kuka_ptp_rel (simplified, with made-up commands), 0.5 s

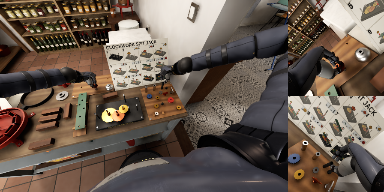R joints -57 126 30 115 44 -33 81, 534 -281 922, 3 0 -100, 99 13 3, 18, tips 15 30 124, 24 64 125, 6 64 125, -10 40 66, -22 39 59. L joints 97 35 -124 84 61 -32 60, 663 183 886, 4 -1 -100, -97 22 -4, 6, tips 16 -36 124, 24 -58 125, 6 -57 125, -10 -40 64, -21 -39 58. Torso joints 704. Base. Camera 119 -20 1404, 55 -16 -82, -28 -96 0

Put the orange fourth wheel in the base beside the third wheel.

R: GRIP(18.1)
L: PTP_REL {A1 4.92, A2 3.52, A3 5.16, A4 12.76, A5 -2.05, A6 -10.82, A7 4.44}
L: GRIP(0.0)
L: SET_thumb({thumb_x -0.6, thumb_y 1.6, thumb_z 0.2})
L: SET_index({index_x -0.1, index_y 1.4, index_z -0.6})
L: SET_middle({middle_x 0.7, middle_y 1.3, middle_z 0.0})
L: SET_ring({ring_x 0.1, ring_y 0.1, ring_z -4.1})
L: SET_little({little_x 0.4, little_y -0.4, little_z -3.8})
